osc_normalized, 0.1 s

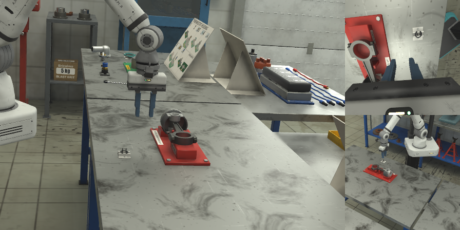R 305 -425 123, 1 0 -100, -76 65 0, 30. Base. Camera -865 -1432 584, 76 58 -29, 63 -77 9

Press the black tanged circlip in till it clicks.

[-0.096, -0.010, -0.076, 0.000, 0.000, 0.000, 0.45, 0.000, 0.000, 0.000]
